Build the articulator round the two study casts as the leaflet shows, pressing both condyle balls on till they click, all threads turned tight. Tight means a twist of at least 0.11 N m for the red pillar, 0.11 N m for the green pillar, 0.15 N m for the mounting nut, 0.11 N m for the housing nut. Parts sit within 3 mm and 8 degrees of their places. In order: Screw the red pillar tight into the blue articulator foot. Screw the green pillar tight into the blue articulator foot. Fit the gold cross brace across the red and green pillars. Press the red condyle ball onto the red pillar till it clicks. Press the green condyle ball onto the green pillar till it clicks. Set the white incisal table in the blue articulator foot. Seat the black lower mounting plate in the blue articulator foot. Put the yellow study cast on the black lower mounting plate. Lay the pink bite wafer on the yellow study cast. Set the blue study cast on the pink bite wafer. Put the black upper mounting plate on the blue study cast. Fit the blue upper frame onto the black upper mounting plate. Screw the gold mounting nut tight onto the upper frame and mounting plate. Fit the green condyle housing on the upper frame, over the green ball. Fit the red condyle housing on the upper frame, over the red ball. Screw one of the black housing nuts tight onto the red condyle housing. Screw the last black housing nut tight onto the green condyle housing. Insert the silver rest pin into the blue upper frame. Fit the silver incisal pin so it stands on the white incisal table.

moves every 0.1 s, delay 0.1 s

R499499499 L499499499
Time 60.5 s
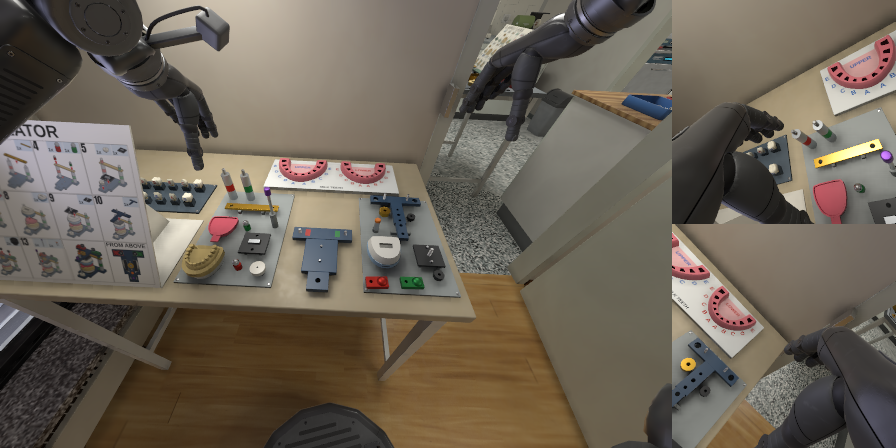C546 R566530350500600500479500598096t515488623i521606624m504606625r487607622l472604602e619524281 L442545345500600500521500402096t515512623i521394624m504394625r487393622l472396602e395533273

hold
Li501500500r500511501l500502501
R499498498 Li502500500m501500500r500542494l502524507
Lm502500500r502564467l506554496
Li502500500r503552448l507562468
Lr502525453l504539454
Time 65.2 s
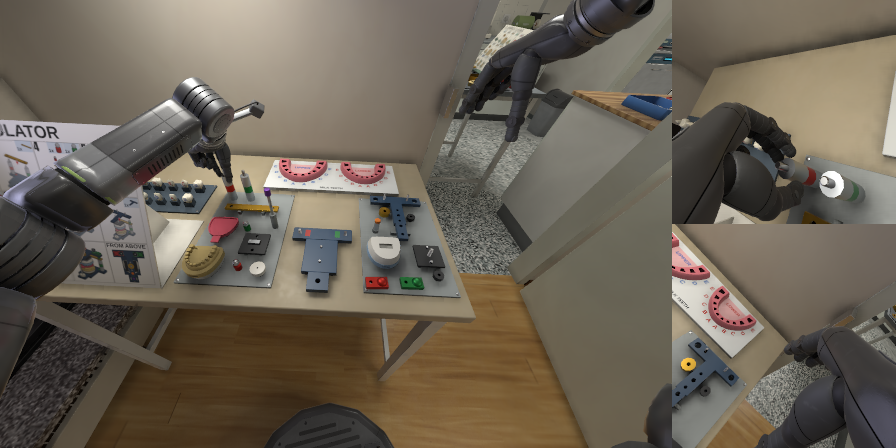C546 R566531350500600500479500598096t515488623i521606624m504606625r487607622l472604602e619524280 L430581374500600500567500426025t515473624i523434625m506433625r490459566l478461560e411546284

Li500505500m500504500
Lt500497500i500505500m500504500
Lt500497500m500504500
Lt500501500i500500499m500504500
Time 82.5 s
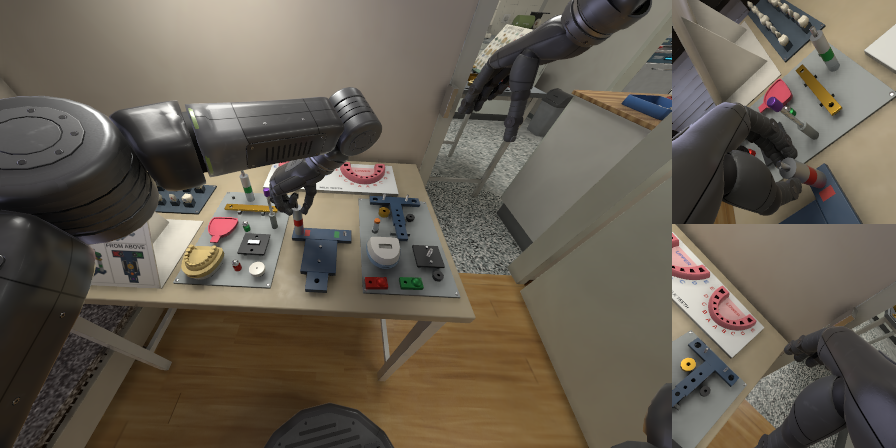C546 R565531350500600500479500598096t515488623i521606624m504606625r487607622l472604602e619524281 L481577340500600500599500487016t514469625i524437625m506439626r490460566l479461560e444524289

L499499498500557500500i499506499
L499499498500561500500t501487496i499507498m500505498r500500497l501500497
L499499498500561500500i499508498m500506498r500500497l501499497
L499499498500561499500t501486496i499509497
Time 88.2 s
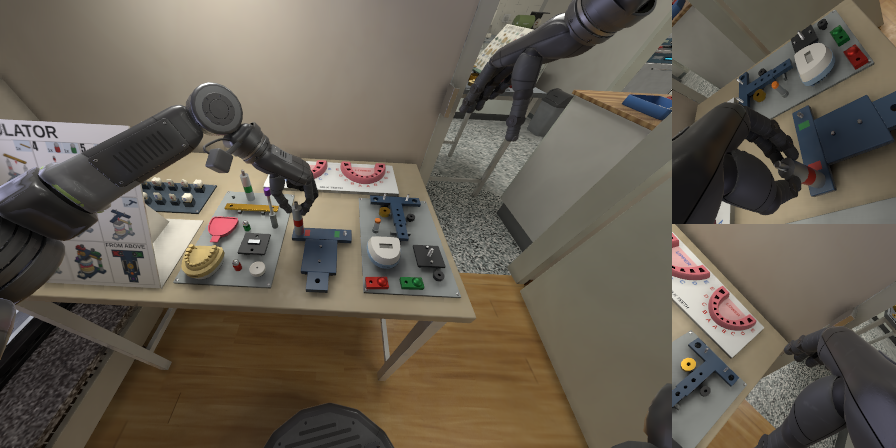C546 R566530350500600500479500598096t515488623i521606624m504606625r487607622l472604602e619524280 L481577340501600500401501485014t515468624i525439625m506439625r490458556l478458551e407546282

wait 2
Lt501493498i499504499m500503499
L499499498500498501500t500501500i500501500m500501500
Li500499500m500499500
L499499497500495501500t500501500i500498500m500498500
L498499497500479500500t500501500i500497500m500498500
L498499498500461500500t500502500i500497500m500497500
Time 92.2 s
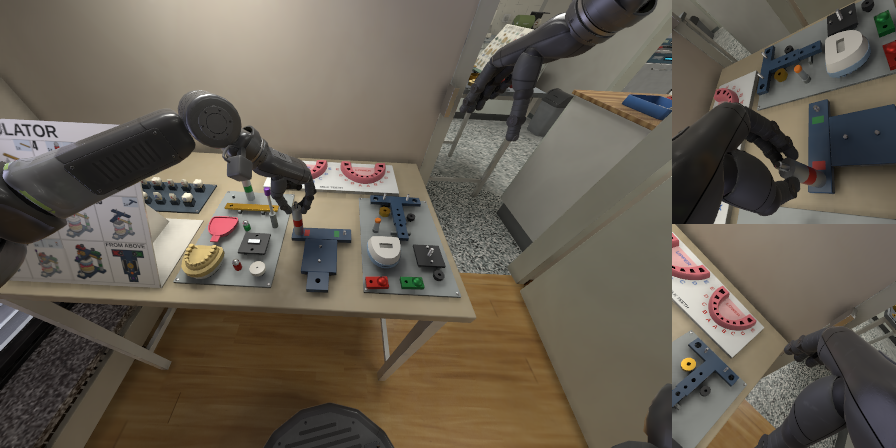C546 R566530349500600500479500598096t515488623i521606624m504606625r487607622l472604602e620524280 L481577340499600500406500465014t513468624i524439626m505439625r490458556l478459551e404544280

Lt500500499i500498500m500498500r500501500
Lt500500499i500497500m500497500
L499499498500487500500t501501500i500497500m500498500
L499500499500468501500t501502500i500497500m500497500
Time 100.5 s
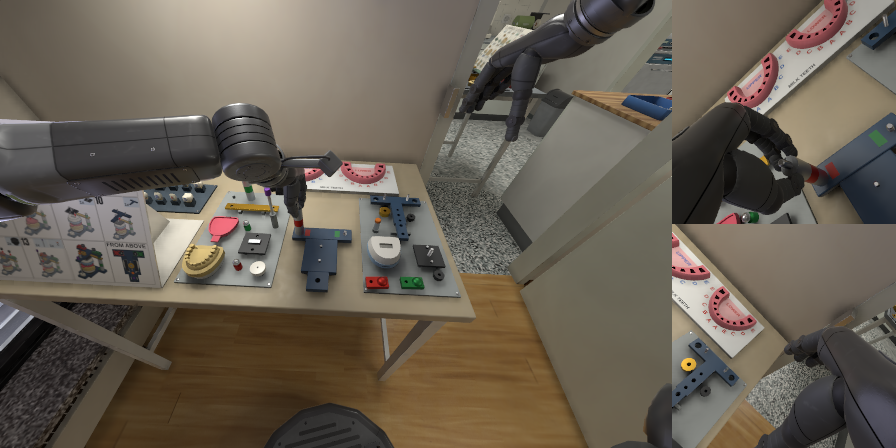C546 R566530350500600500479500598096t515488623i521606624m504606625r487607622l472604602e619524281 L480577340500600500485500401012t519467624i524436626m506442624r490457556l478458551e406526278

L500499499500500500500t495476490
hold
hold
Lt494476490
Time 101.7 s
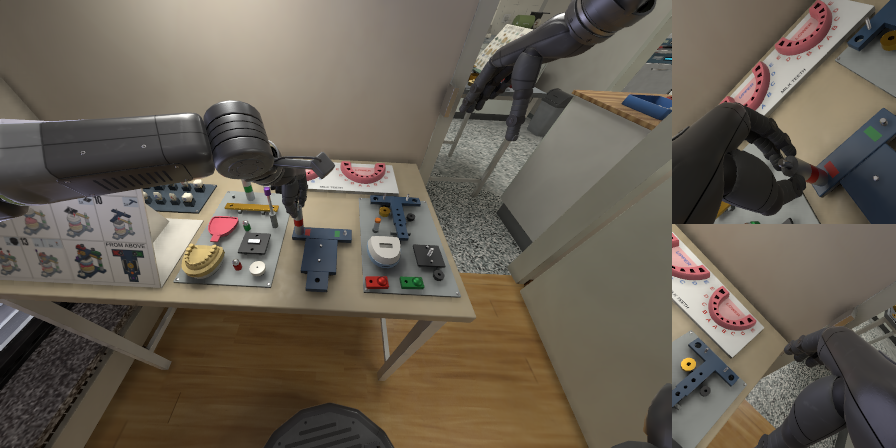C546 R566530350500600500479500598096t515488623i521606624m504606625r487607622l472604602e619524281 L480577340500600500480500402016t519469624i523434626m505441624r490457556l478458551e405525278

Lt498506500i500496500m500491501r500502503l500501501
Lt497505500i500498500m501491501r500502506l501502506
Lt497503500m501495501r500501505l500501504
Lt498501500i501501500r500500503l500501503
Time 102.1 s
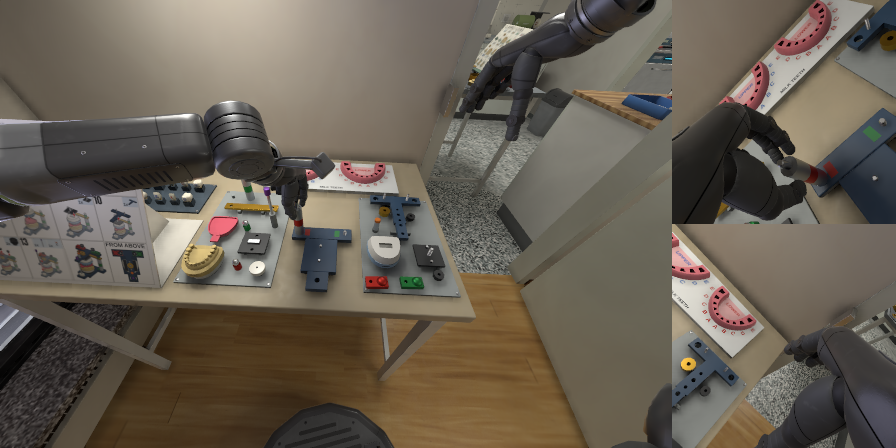C546 R566530350500600500479500598096t515488623i521606624m504606625r487607622l472604602e619524281 L480577340500600500479500402028t517474624i523431626m506432625r490459560l478460554e405526278

Lt498500500r500500502l501502503
Ll501502503
Lr500500502
Lr500500502
Lr500500502l500499501
L499497499r500500502
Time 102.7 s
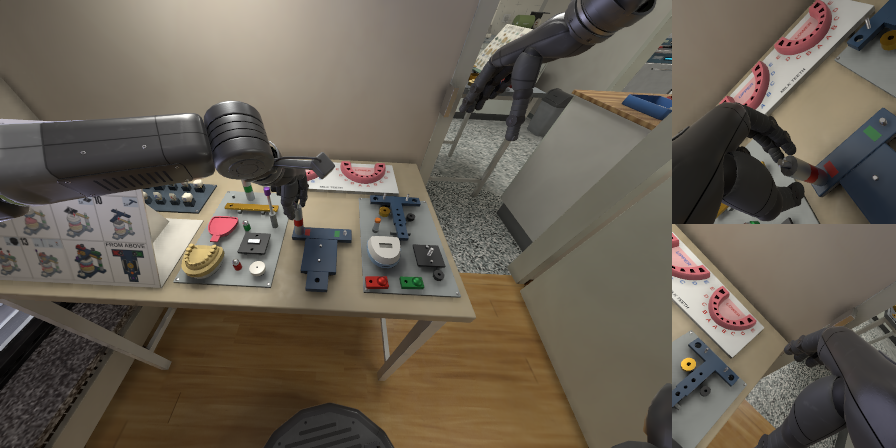C546 R566530350500600500479500598096t515488623i521606624m504606625r487607622l472604602e619524281 L480577340500600500480500402028t515475624i524432626m506432626r490459564l479462558e405526278

L499489499r500500502l500499501
L499479499t500502500i500498500m500498500
L497469500500499500500
L493465504500497500500
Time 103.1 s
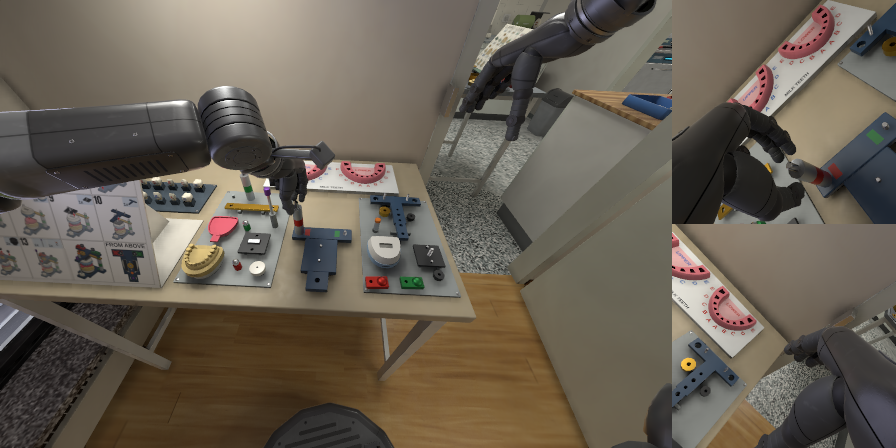C546 R566530350500600500479500598096t515488623i521606624m504606625r487607622l472604602e619524281 L480572340500600500480500402029t515475624i524431626m506431626r490460566l478461559e405524277

L481471516500494500500
L468481527500490500500
L460492534500488500500
L458498535500487500500e499502500
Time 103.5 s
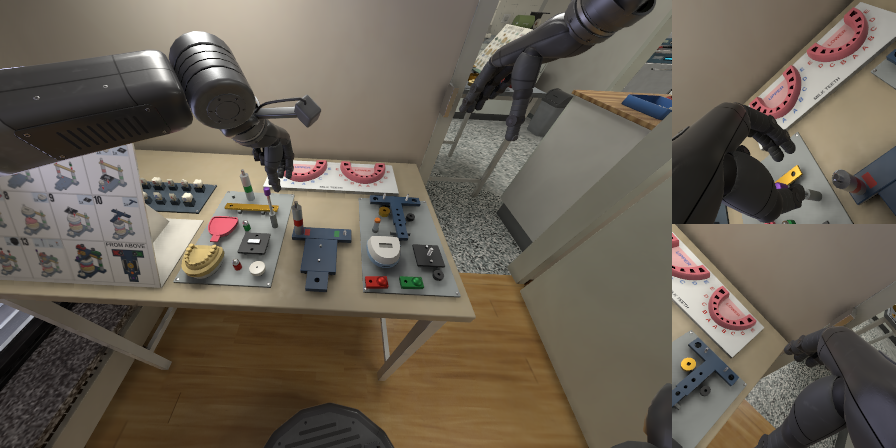C546 R566530350500600500479500598096t515488623i521606624m504606625r487607622l472604602e619524281 L471563348500600500489500401032t515477624i524430626m506430626r490460566l478461559e405521276

L457500536500487500500e502502502
L458499535501487500500
L459500535501488500500
L462502533501489500500
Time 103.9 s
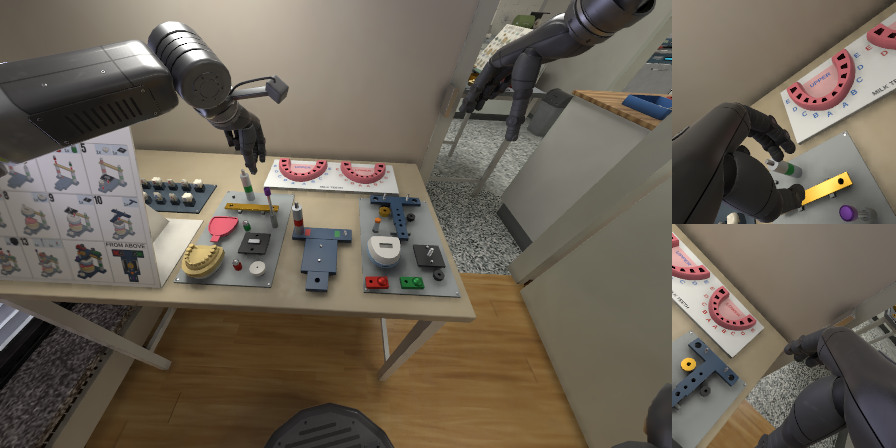C546 R566530350500600500479500598096t515488623i521606624m504606625r487607622l472604602e619524281 L455563362500600499507499400032t515477624i524430626m506430626r490460566l478461559e405522277

L466506528501490500500
L475510521501491500500
L485515511
L494516504501497500500
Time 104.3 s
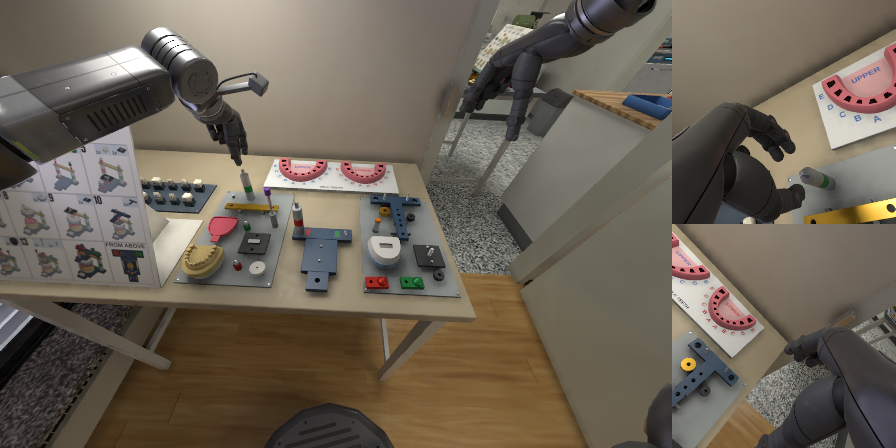C546 R566530350500600500479500598096t515488623i521606624m504606625r487607622l472604602e619524280 L443566373501600499520499402032t515477624i524430626m506430626r490460566l478461559e408526279

L498510500
L499503499
L499499498500500500500
hold
hold
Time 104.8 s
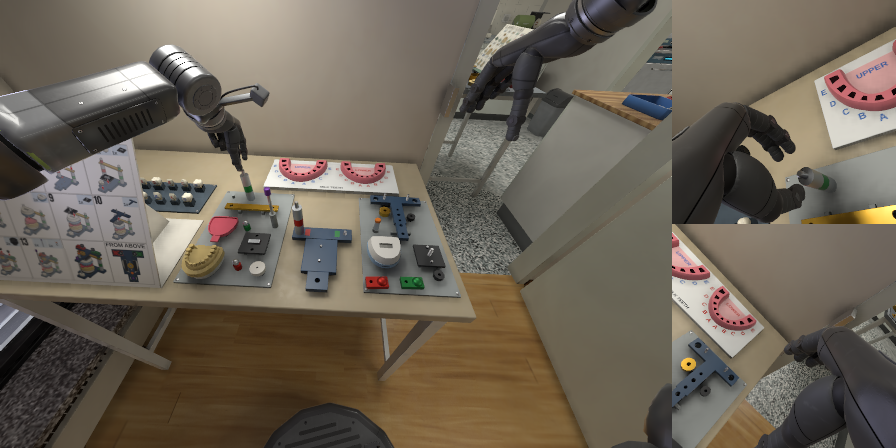C546 R566530350500600500479500598096t515488623i521606624m504606625r487607622l472604602e619524280 L442570373500600500521500402032t515477624i524430626m506430626r490460566l478461559e408528280

L500504499e502499501
L500513499
L500519499
L498523499
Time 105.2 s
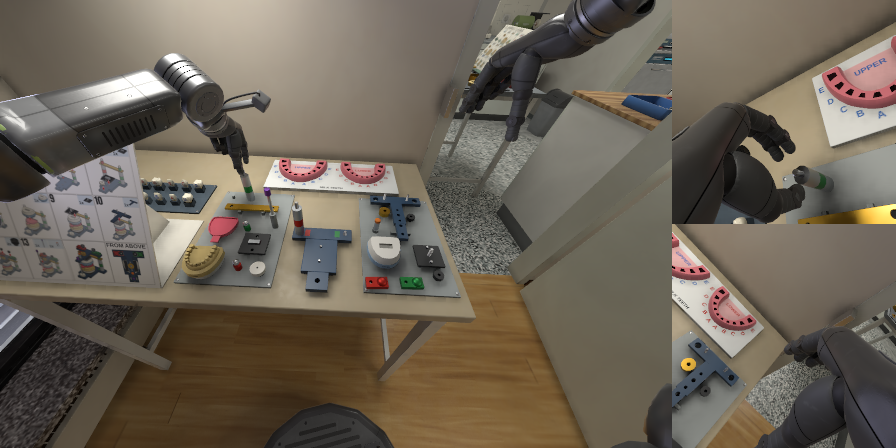C546 R566530350500600500479500598096t515488623i521606624m504606625r487607622l472604602e619524281 L442573373500600500521500402032t515477624i524430626m506430626r490460566l478461559e408528280

L499520499
L499516498
L499509498
hold
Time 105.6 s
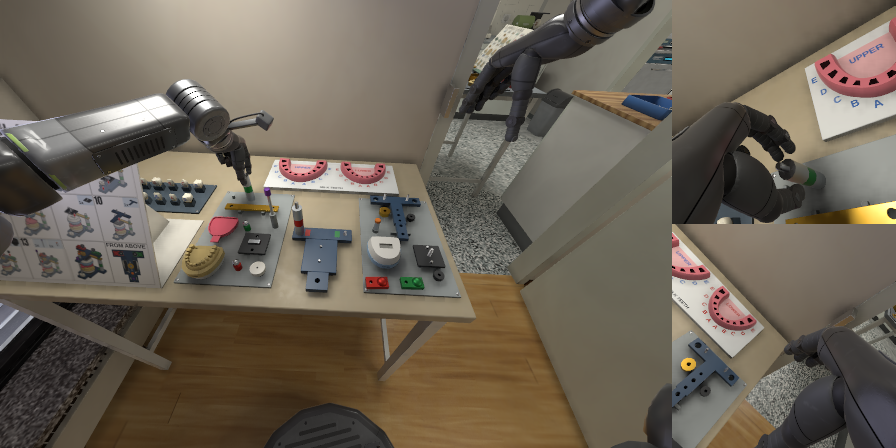C546 R566530350500600500479500598096t515488623i521606624m504606625r487607622l472604602e619524280 L442581373500600500521500402032t515477624i524430626m506430626r490460566l478461559e407532280

hold
Lt500499500i500503500m500501500
Lt500494500i500507500m500506500
hold
Lt500495500i500507500m500506500
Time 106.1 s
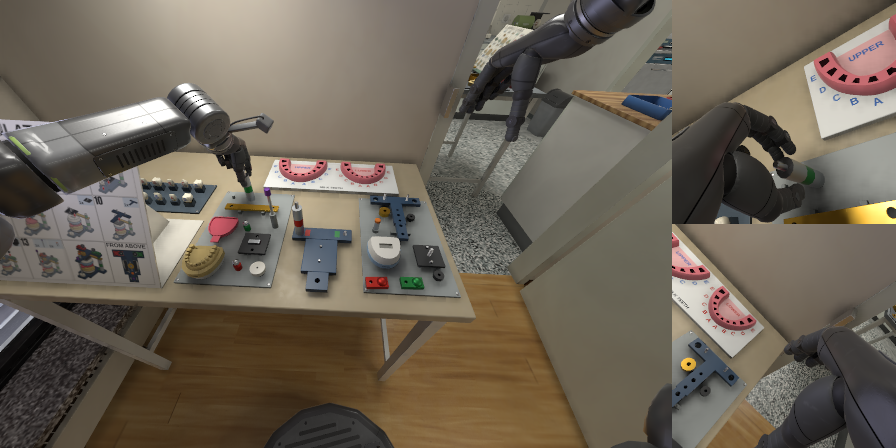C546 R566530350500600500479500598096t515488623i521606624m504606625r487607622l472604602e619524280 L442582373500600500521500402028t515475624i524432626m506431626r490460566l478461559e406533280

Lt500496500i500507500m500506500
Lt500496500i500507500m500506500
Lt500501500i499502499m500506499
Lt500497499i499504499m500502499
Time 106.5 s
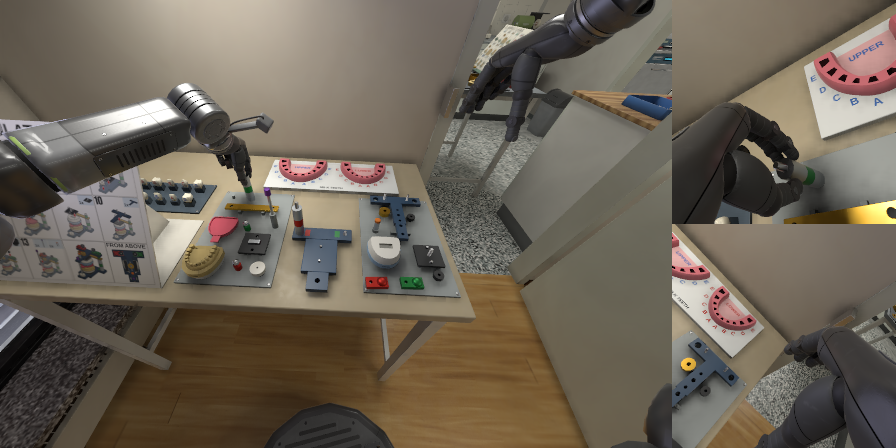C546 R566530350500600500479500598096t515488623i521606624m504606625r487607622l472604602e619524280 L442582373500600500521500402017t515471625i525440627m506439626r490460566l478461559e406533280

Lt501491497i499506498m500503498r500500499l501500499
Lt502484496i499507498m500504498r500500497l501500497
Lt501487497
Lr500500497
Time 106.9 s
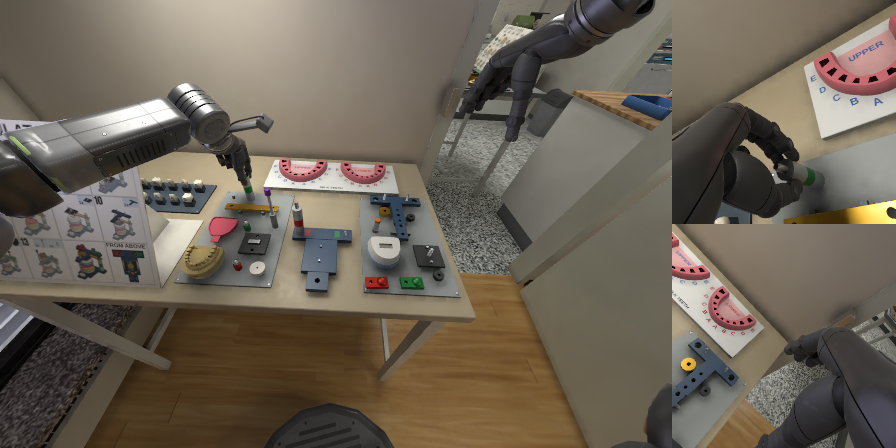C546 R566530350500600500479500598096t515488623i521606624m504606625r487607622l472604602e619524280 L442582373500600500521500402015t515471624i524441626m507440625r490459565l479461558e406533280

Lr500500497l501499498
Li498507498m499505498l501499498
Lr500500497l500499498
Lt501488497r500500497l500500498
L499497499t502487496i499508497l500500498
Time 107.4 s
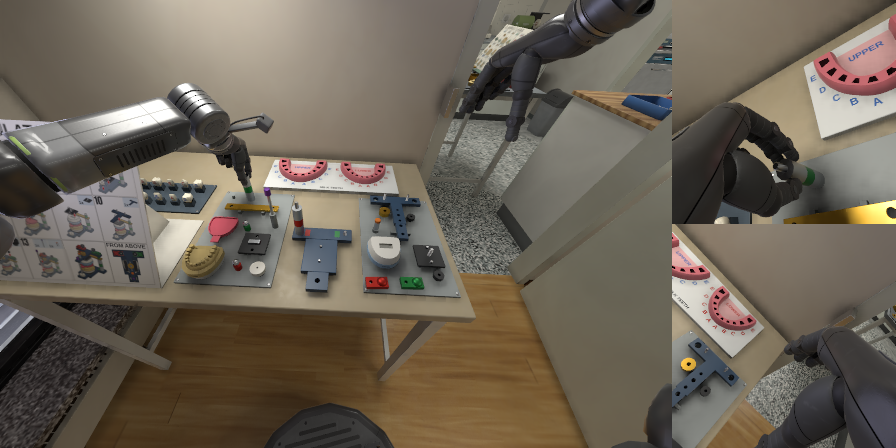C546 R566530350500600500479500598096t515488623i521606624m504606625r487607622l472604602e619524280 L442582373500600500521500402015t515470624i524440626m506440625r490460561l479460555e406533280

L499490499r500499497l500499498
L501481498l500499498
L507473495t501487496m500506497
L515472491500499500500r500499499l500499499e508482500
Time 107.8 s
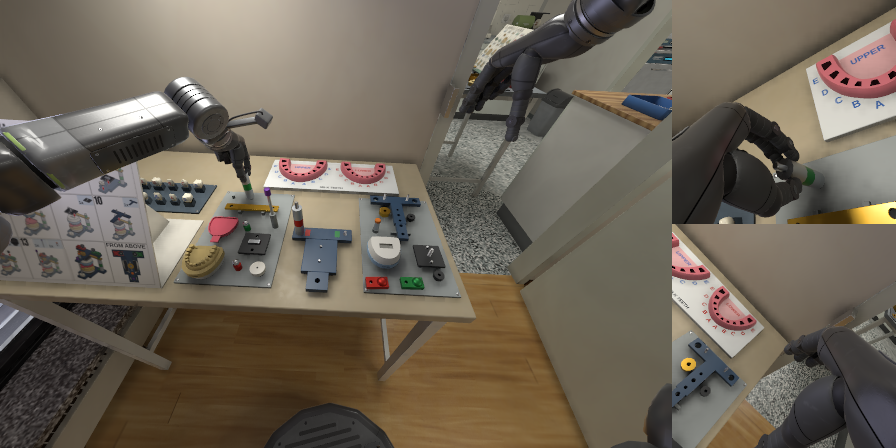C546 R566530350500600500479500598096t515488623i521606624m504606625r487607622l472604602e619524280 L442579373500600500521500402014t515470624i525441626m506440625r490459557l478459552e407532280

L529480484t501485496i498509497
L540491477500498500500r500499499
L548498473500498500500r500499499
L549500473500497500500
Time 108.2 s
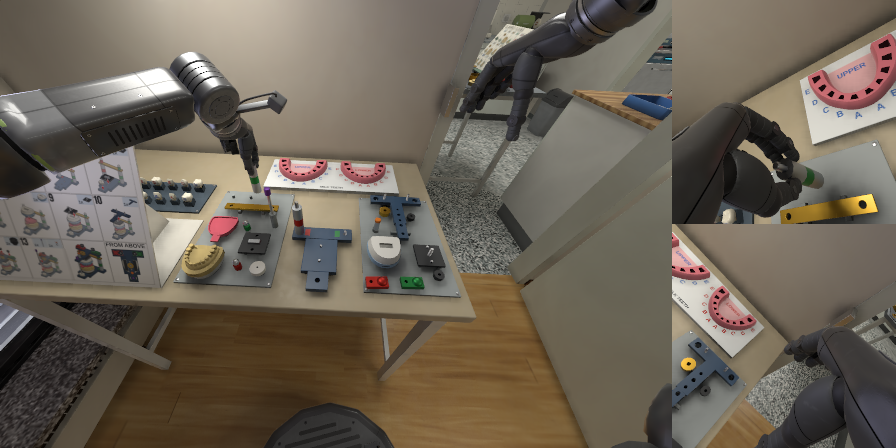C546 R566530350500600500479500598096t515488623i521606624m504606625r487607622l472604602e619524280 L450571369500600500522500403014t514470624i525441626m506440625r490458557l478458551e409526280

L550501473
L550501473500498500500e524491507
L549501473500497500500e529490508
L549501473
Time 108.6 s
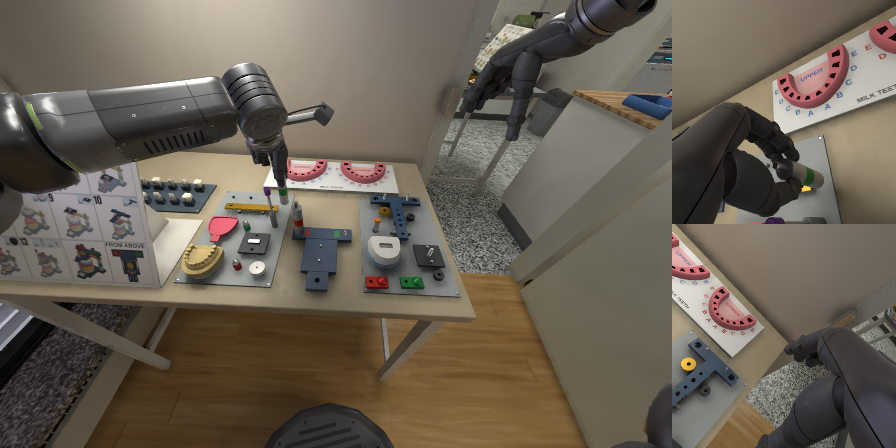C546 R566530350500600500479500598096t515488623i521606624m504606625r487607622l472604602e619524280 L472572358500600500526500403014t514469624i525441626m506440625r490457556l478458551e416523283

L548502473499498500500
L545501475499498500500
L542500477500498500500
L537500479500498500500e531495504
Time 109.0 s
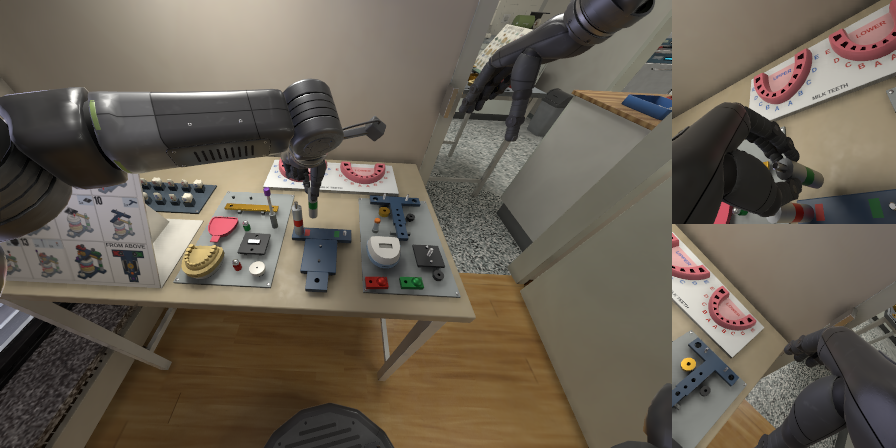C546 R566530350500600500479500598096t515488623i521606624m504606625r487607622l472604602e619524281 L491573348500600500529500404014t514469624i525441626m506440625r490457556l478458551e428521286

L531500482500498500500e526496502
L525500485e522504504
L519500488t503485495e517509505
L514500491e512509504
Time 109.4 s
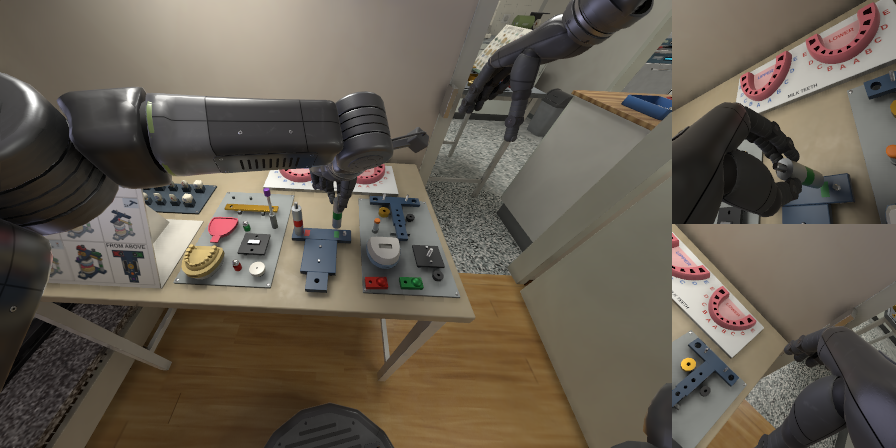C546 R565531350500600500479500598096t515488623i521606624m504606625r487607622l472604602e619524281 L504574342500600500532500405014t514469624i525441626m506440625r490457556l478458551e438520288

L507499496500499499500e507505502
Le503503501
hold
hold
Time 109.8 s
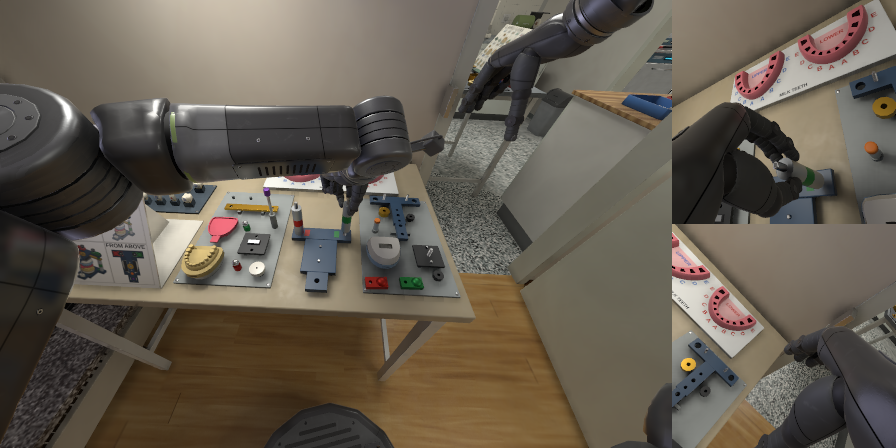C546 R565530350500600500479500598096t515488623i521606624m504606625r487607622l472604602e619524281 L509574340501600500532499405014t515469624i525441626m506440625r490457556l478458551e441522288

hold
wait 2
L498500499
L498503500500500501500
L499505500
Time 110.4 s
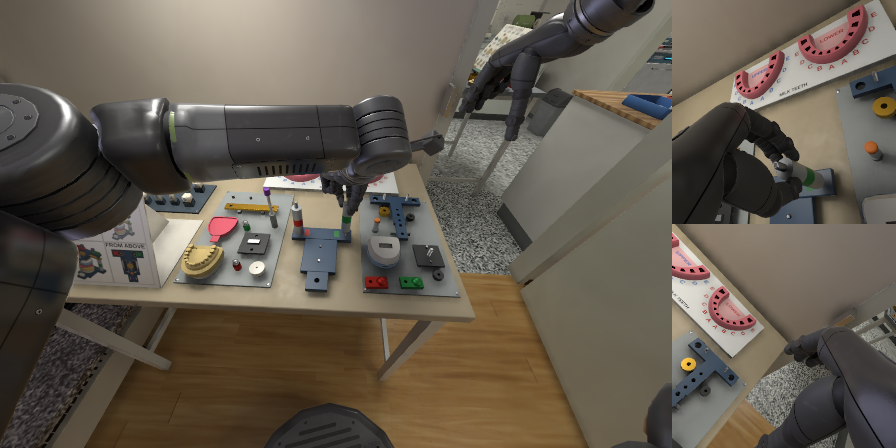C546 R565530350500600500479500598096t515488623i521606624m504606625r487607622l472604602e619524281 L509574340501600500532499405014t515469624i525441626m506440625r490457556l478458551e441522288

L500505499e502510503
L499505499e499511503
L499505498e499511503
L499505499e501511503
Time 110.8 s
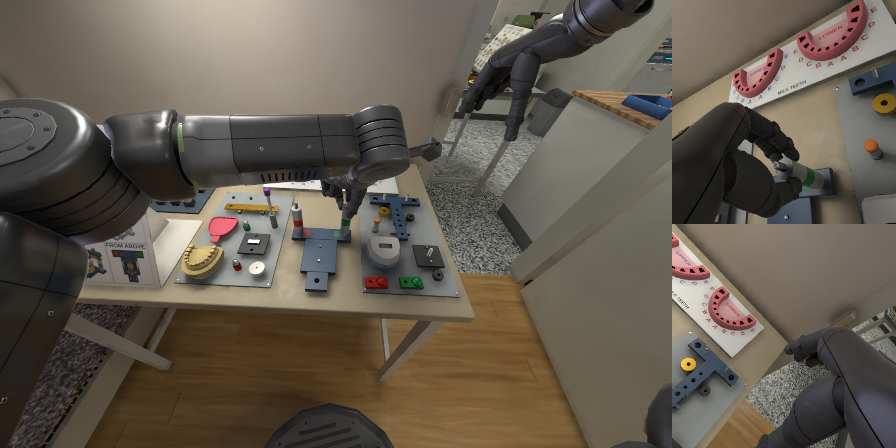C546 R565530350500600500479500598096t515488623i521606624m504606625r487607622l472604602e619524281 L508576340500600499532500405014t515469624i525441626m506440625r490457556l478458551e441525289

L499503499
hold
L499499499
hold
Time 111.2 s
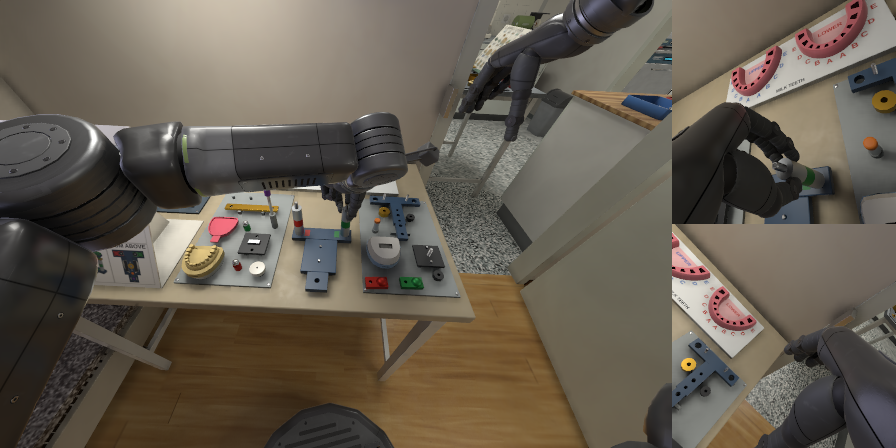C546 R565530350500600500479500598096t515488623i521606624m504606625r487607622l472604602e619524281 L508578340500600500532500405014t515469624i525441626m506440625r490457556l478458551e441528290

hold
hold
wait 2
L500499499500523500500
L499499499500545500500
